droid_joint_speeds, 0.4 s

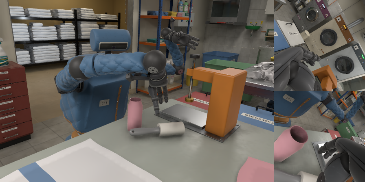R joints 137 20 -115 45 -22 98 77, 652 -149 125, 14 13 -98, -61 79 2, 88, tips 17 -6 124, 28 99 125, 6 99 124, -17 99 121. L joints 99 61 -10 131 74 -91 142, 498 270 354, 61 -80 1, -77 -58 28, 96, tips 17 13 122, 29 -106 123, 6 -107 125, -18 -107 121. Torso joints 131. Camera 1100 -751 435, -65 69 -32, 72 69 4

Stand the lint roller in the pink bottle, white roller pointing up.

[-0.11, 0.03, 0.16, -0.05, -0.07, 0.00, -0.67, 0.08, 0.000, 0.000, 0.000, 0.000, 0.000, 0.000, 0.000, 0.000, 0.000, 0.000, 0.000, 0.000, 0.00, 0.00, 0.00, 0.00, 0.00, 0.00, 0.00, 0.00, 0.000, 0.000, 0.000, 0.000, 0.000, 0.000, 0.000, 0.000, 0.000, 0.000, 0.000, 0.000, 0.000]
